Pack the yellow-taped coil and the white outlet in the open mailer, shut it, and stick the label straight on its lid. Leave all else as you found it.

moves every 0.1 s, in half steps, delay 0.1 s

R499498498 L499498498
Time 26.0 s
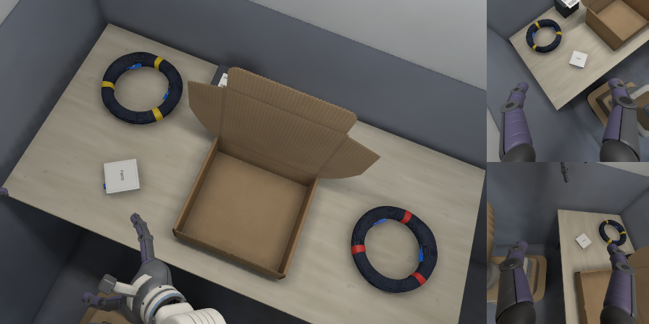C570 R455678269440563549548480585126t500426646i500574647e548636219 L390685315547580538555507417126t500575646i500426647e391593267

B502495498
B507483491
B512469484
R513498494 L513494494 B516458478
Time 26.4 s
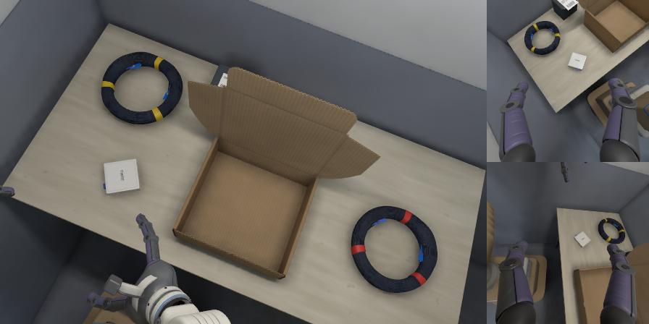C570 R462678269442564550550480584126t500426646i500574647e556636215 L399685315548580536553507415126t500575646i500426647e400593268

B518453475
B517455476
B513466482
B508480490
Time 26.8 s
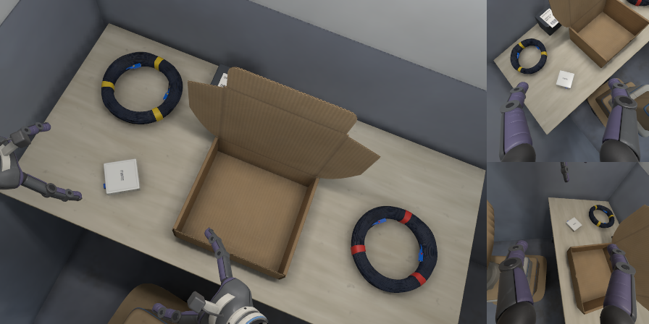C570 R489678263444563554556481581126t500426646i500574647e576636205 L429684314550580533547508412126t500575646i500426647e423593267

R484496501
hold
hold
hold
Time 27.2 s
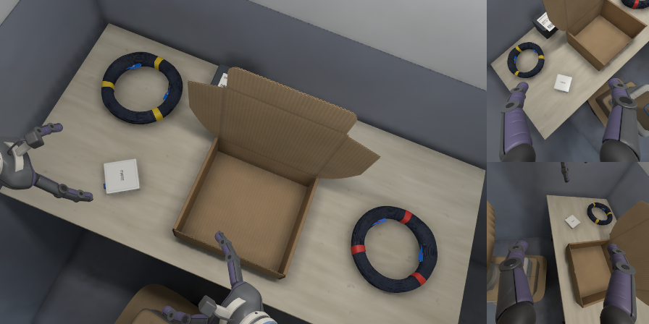C570 R489678263445564554556480580126t500426646i500574647e577635204 L429685314551580533546507412126t500575646i500426647e425593267

hold
hold
hold
hold
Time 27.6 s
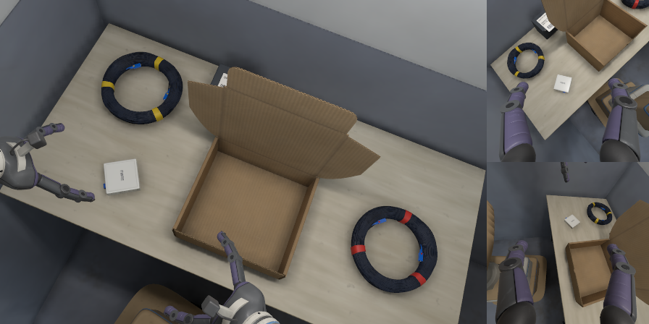C570 R490678263445563554556480580126t500426646i500574647e578636204 L430685314550580533546507412126t500575646i500426647e426593267

R499502498 L499502498e509512506
R499514498e501536509 L499514498e522532517
R501530497e501562513 L501530497e529556524
R501544497e499574514 L501544497e528568527
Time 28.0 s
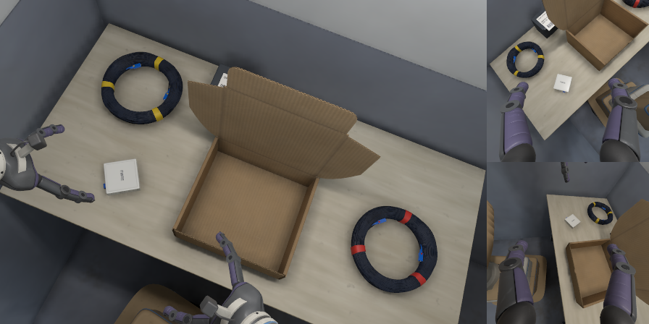C570 R490682263445564554556480580126t500426646i500574647e578642206 L430688314550580533546507412126t500575646i500426647e429599270

R499552498e499578514 L499552498e514564522
R498546497e500568512 L499546498e492540502
R498542497e499562510 L498542497e474520485
R498538497e498556508 L498538497e464510475
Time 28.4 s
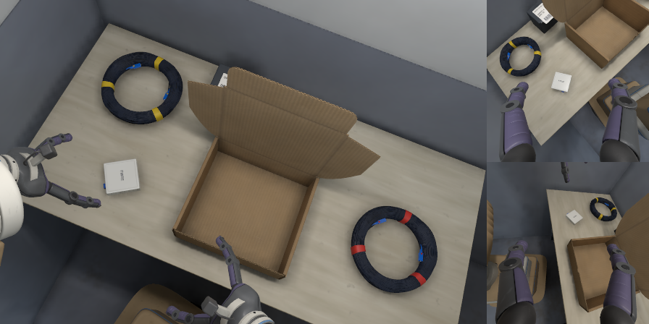C570 R490693263445563554556480580126t500426646i500574647e578657208 L430699314550580533546507412126t500575646i500426647e428609271

R499538498e498554508 L498536497e456508471
R499538498e498556508 L499536498e447508464
R499524498e498548508 L501524497e449510456
Re497530507 Le466502467
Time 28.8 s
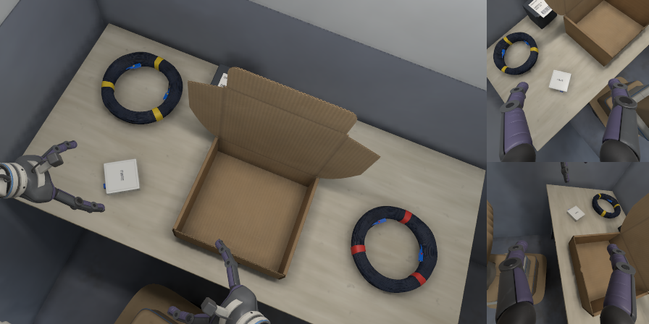C570 R490700263445563554556480580126t500426646i500574647e577666210 L430707314551580533546507412126t500575646i500426647e420610266

R500500496
hold
hold
hold
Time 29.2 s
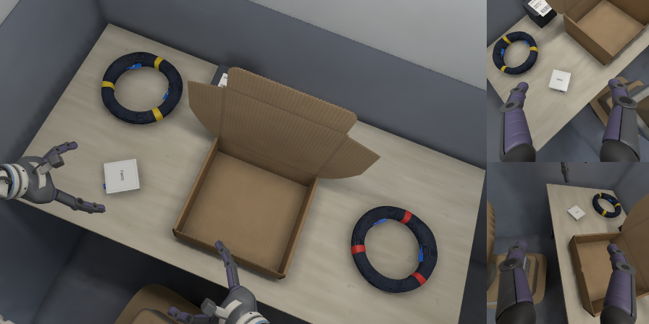C570 R489701263445563554556480580126t500426646i500574647e577669211 L430707314550580533546507412126t500575646i500426647e415610261

R518492503493508511500t500502500i500499500 L488496519505504509500t500498500i500502500e522512517
R539484506485516521500t500507502i500490503 L473492545511508517500t500493502i500511503e543524532
R561476512476524534500t500504500i500496500 L464490567516514526500t500496500i500504500e553534545
R574470518472530543500t500504499i500497499 L456488581518518533500t500495501i500508502e542534545
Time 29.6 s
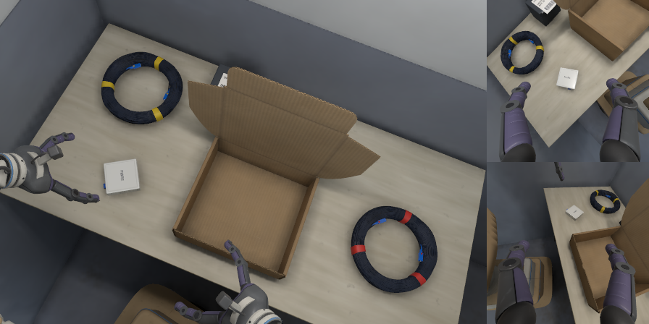C570 R497698265442561554566497575120t500431647i500568648e582673204 L425706323543583535540518410120t500569647i500433648e422614267

R582466522468534548500t500502499i500499498 L453486592520524540500t500484503i500525504
R581464525467534549500t500503499i500498499 L456484596520528544500t500498499i500501499
R580464531467534549500t500503500i500496500 L460484600517534551500t500501498i500496497
R579464536468534548500t500504500i500495500 L467484603517540558500t500504497i500492496
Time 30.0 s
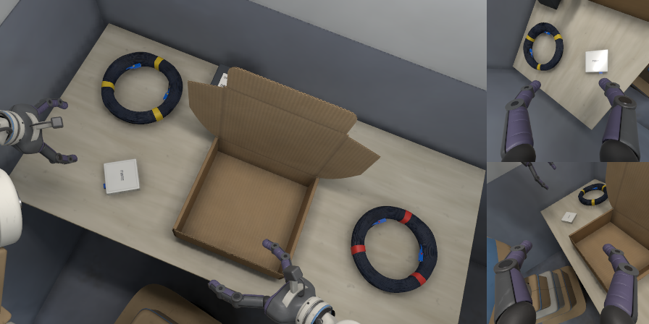C570 R515691271435552556576540552115t500434646i500565647e588678192 L415704344523589539510538408107t500564647i500440649e428620275

R576464543468534548500t500503500i500495500 L475488605515546566500t500498499
R574462548466536547500t500503500i500495500 L482492605512550573500t500494500i500502499
R573464554466536547500t500502500i500495500 L491500604510550576500t500493500i500504500
R568466557468534548500t500508500i500495500 L495506599508548577500i500505500e559600546
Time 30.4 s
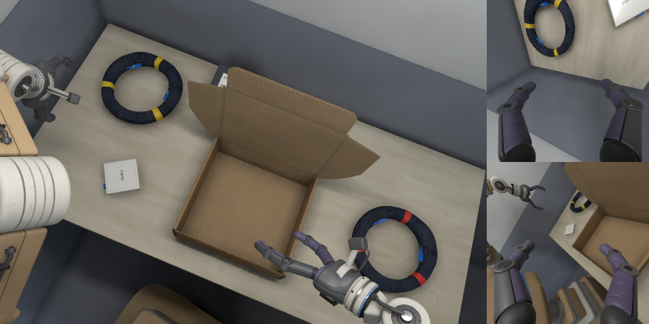C570 R531683281433542561564574518104t500438646i500559647e588679191 L411703367491590543458536417103t500559646i500440647e437633285

R566466561468536548500t500506500i500495500 L501510596507548580500t500498500i500505500e562628547
R562468565467536546500t500508500i500495500 L506516593507548580500t500494500i500505500e547642546
R559470569467536546500t500501500i500495500 L510520592508550582500t500499500i500505500e531648539
R557472573468536548500t500506500i500495500 L511520590510550581500t500493500i500505500e511642529
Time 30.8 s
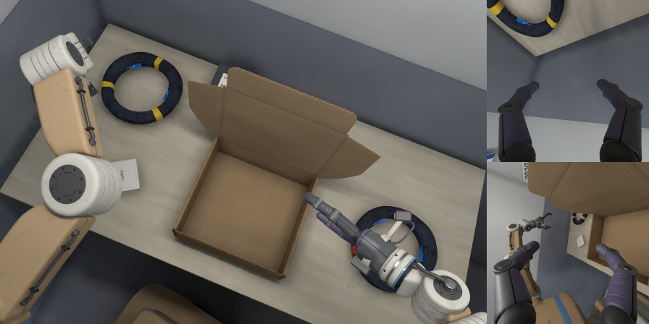C570 R546676296436535568534593485090t500446646i500553647e585676198 L411705388460573556420501441092t500554646i500446647e446661294

R553474575468536548500t500506500i500495500 L519520587509552579500t500499500i500505500e494632525
R552476576467536546500t500507500i500495500 L525518586511554578500t500493500i500505500e480624522
R547480577466534544500t500501500i500495500 L532516579511556578500t500494500i500505500e471614518
R541486571470532539500t500505500i500495500 L540518572507556576500t500493500i500505500e459596514
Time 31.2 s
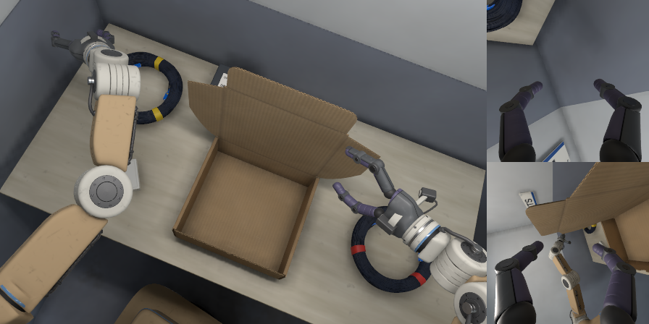C570 R558672313442530575492590458079t500452646i500547647e576665211 L417709407452542577415454473080t500548646i500452647e444686298

R532488551478526530500t500507500i500495500 L545522562501558574500t500494500i500505500e455584511
R522486531487520517500t500502500i500495500 L550520554499558574500t500495500i500505500e449568513
R510490513495510508500t500501500i500496500 L557520543495556576500t500495500i500505500e445550510
Rt500505500i500493500 L558526533493556577500t500496500i500505500e446540515
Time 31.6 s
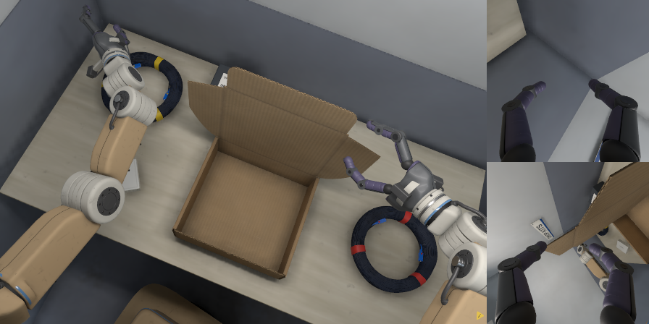C570 R564670321447531579473582450069t500457646i500542647e565657219 L427714419467524591442419500069t500542646i500457647e437699300

Rt500514499i500482498 L555528525490554579500t500497500i500505500e446532512
Rt500504500i500494500 L550526516490550579500t500496500i500506500e447522514
Rt500497500i500505500 L545530508489550582500t500488498i500517497e443518514
L538526500489548582500t500495499i500506499e440510513
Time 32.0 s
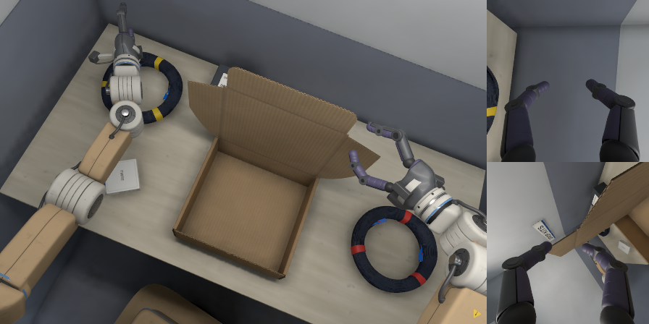C570 R564670322448530580472582450050t500465646i500532646e564657220 L440721424491519598500402519057t500536646i500463647e426707302

L532522494489548582500t500503500i500497500e433502518
L528522488488548580500t500507501e432492519
L524520478489550582500e428480521
L522516467489552577500e431464521
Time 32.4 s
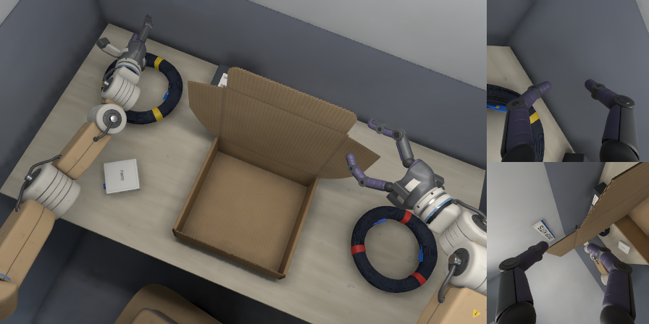C570 R564670322448530580472582450063t500460646i500540646e564657220 L448729422512529595568428513056t500537646i500464646e408708306

R498498492 L526516451484558573500e435452521
L531518436479562569500e450442519
L536522417475564562500e468434520
L536524405473562555500e485428518
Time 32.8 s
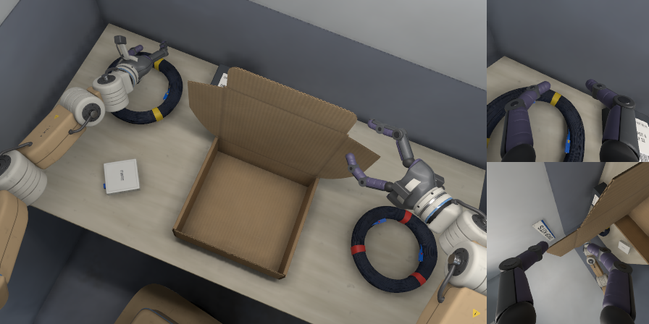C570 R564670322448530580472582450064t500460646i500540646e564657220 L455736409530551580594471483057t500537646i500464646e395698310

L528526401472556546500e501432516
L519528397470552542500e513438513
L506526400469544538500e521440511
L498522405471538537500e526448508
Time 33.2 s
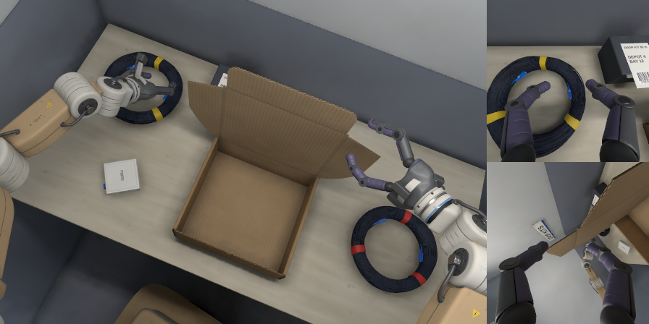C570 R564670322448530580472582450064t500460646i500540646e564657220 L459744389535576555588494453057t500537646i500464646e394685312

L492514425477528528500e521466504
L491506447484520519500
L496498470490512511500
hold
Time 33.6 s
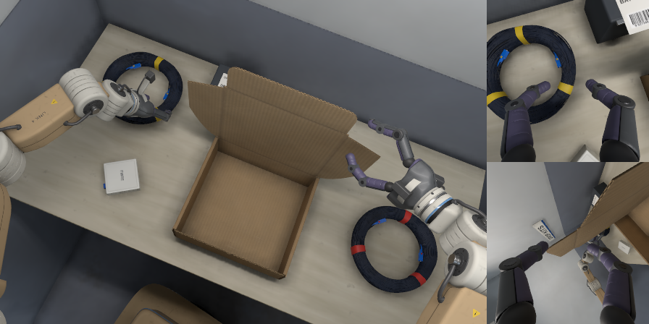C570 R564670322448530580472582450064t500460646i500540646e564657220 L457748377530586541580500440057t500537646i500464646e395681312

hold
hold
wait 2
L501494494
L503492493
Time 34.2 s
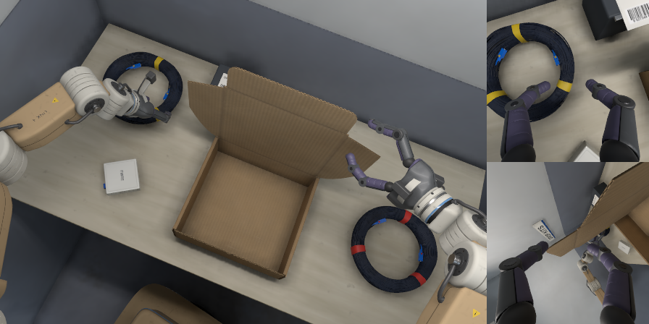C570 R564670322448530580472582450064t500460646i500540646e564657220 L457748377530587540580500440057t500537646i500464646e396680312

hold
hold
hold
L494500494500508500500
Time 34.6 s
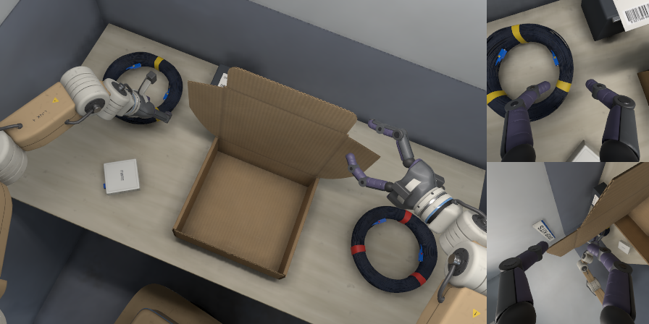C570 R564670322448530580472582450064t500460646i500540646e564657220 L457747377530587540580500440057t500537646i500464646e396680312

L489502493500516500500
L484506493502524499500e487490501
L482510494501528497500e487472501
L483514496499526498500e498468497
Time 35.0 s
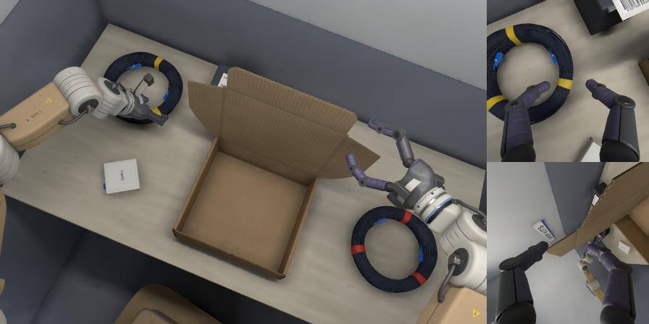C570 R564670322448530580472582450064t500460646i500540646e564657220 L455749376535586536571500430057t500537646i500464646e393679312

L490518499500520500500e512482500
L502524503500512500500e526502500
L510534508e538518505
L517536508
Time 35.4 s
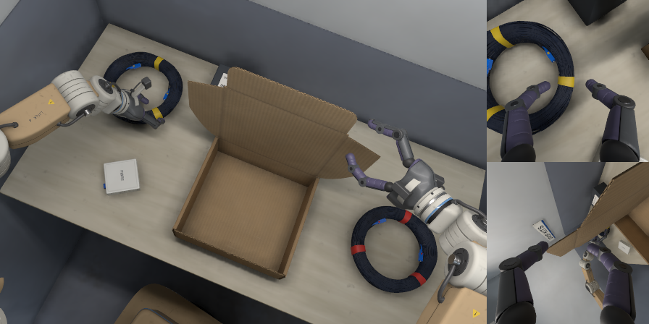C570 R564670322448530580472582450064t500460646i500540646e564657220 L455755377540587530562499421057t500537646i500464646e395676312

L518536510
L515532509
L513524506e541516498
L507512500e528508499
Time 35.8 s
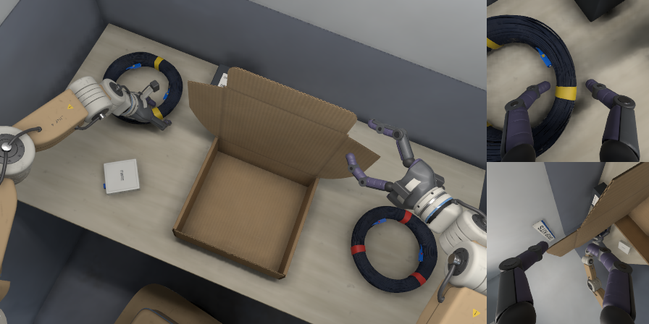C570 R564670322448530580472582450064t500460646i500540646e564657220 L458763380540587530562499421057t500537646i500463646e403681313

hold
hold
Lt500495500i500505501
hold
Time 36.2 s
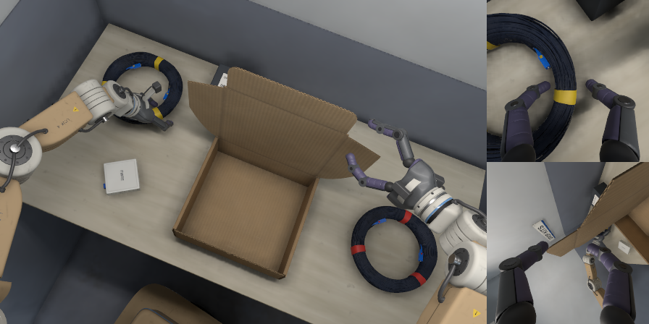C570 R564670322448530580472582450064t500460646i500540646e564657220 L459763380540587531562499421057t500537646i500464646e403681313

Lt500495500i500505500
Lt500495500i500505500
Lt500495500i500505500
Lt500495500i500505500
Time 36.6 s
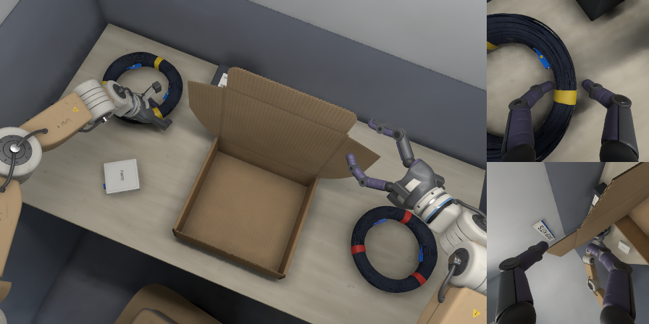C570 R564670322448530580472582450064t500460646i500540646e564657220 L459763380540586531562499422043t500530646i500471647e403681313

Lt500495500i500505500
Lt500495500i500505500
Lt500495500i500501500
Lt500495500
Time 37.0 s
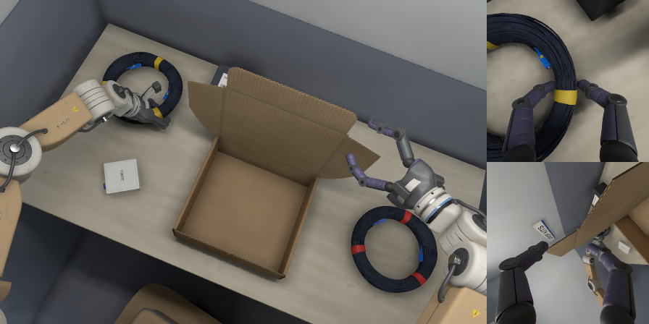C570 R564670322448530580472582450064t500460646i500540646e564657220 L459763380540586531562499422034t500524646i500474647e403681313

Lt500495500i500499500
Lt500495500
Lt500495500
Lt500494498i500512497
Lt500482492i500531488
Lt500471483i500546475
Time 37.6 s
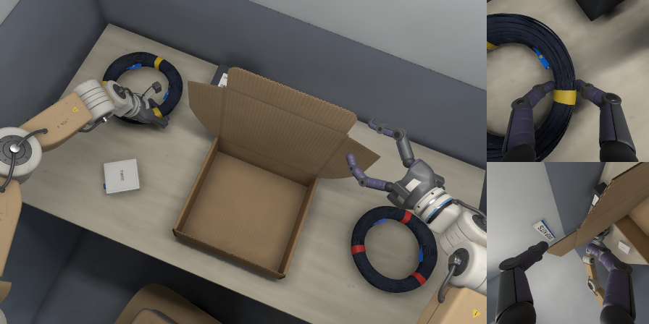C570 R564670322448530580472582450064t500460646i500540646e564657220 L459763380540587531562499421026t500517646i500475646e403681313

Lt500468480i500548471
Lt500468481i500548471
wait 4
L498494497
hold
hold
hold
L497470495
